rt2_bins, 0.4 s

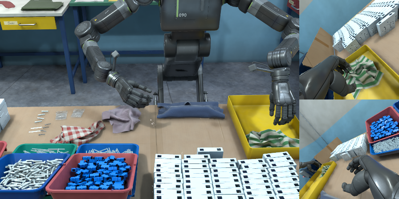R 483 -213 151, 0 94 -34, 100 0 0, 40, tips 15 19 124, 21 74 125, 4 74 125, -13 75 122, -28 77 110. L 594 260 105, 0 0 -100, -100 0 0, 41, tips 15 -19 124, 21 -75 126, 4 -75 125, -13 -76 122, -28 -77 110. Base. Camera 1562 -225 808, -85 1 -53, 2 100 -1

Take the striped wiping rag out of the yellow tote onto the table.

0 128 128 128 128 128 128 147 128 128 128 128 128 128 128 128 128 128 128 128 128 128 128 133 109 111 128 128 128 145 128 128 128 128 128 128 128 128 128 128 128 128 128 128 128 128 128 128
